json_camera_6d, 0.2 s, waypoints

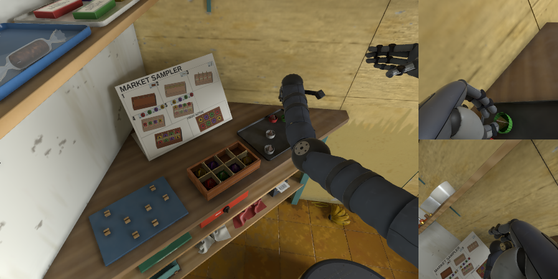R 419 -190 557, -97 7 25, 14 -70 70, 96, tips 15 -12 123, 21 106 124, 4 106 125, -13 107 122, -28 104 102. L 344 -129 1005, 0 67 74, -40 68 -61, 13, tips 15 -33 124, 24 -61 126, 7 -61 125, -10 -40 66, -21 -39 59. Camera 693, -3 -71 -71
{"right": {"position": [0.419, -0.190, 0.557], "rotation": [-0.223, -0.709, -0.669, 0.136, -0.702, 0.699], "gripper": 0.096, "thumb": [0.015, -0.012, 0.123], "index": [0.021, 0.106, 0.124], "middle": [0.004, 0.106, 0.125], "ring": [-0.013, 0.107, 0.122], "little": [-0.028, 0.104, 0.102]}, "left": {"position": [0.344, -0.129, 1.005], "rotation": [0.917, 0.299, -0.265, -0.400, 0.682, -0.612], "gripper": 0.013, "thumb": [0.015, -0.033, 0.124], "index": [0.024, -0.061, 0.126], "middle": [0.007, -0.061, 0.125], "ring": [-0.010, -0.040, 0.066], "little": [-0.021, -0.039, 0.059]}}

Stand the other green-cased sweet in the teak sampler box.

{"right": {"position": [0.418, -0.189, 0.556], "rotation": [-0.224, -0.709, -0.669, 0.135, -0.703, 0.699], "gripper": 0.096, "thumb": [0.015, -0.012, 0.123], "index": [0.021, 0.106, 0.124], "middle": [0.004, 0.106, 0.125], "ring": [-0.013, 0.107, 0.122], "little": [-0.028, 0.104, 0.102]}, "left": {"position": [0.343, -0.127, 1.007], "rotation": [0.918, 0.298, -0.262, -0.397, 0.687, -0.609], "gripper": 0.013, "thumb": [0.015, -0.033, 0.124], "index": [0.024, -0.062, 0.126], "middle": [0.007, -0.061, 0.125], "ring": [-0.010, -0.040, 0.066], "little": [-0.021, -0.039, 0.059]}}
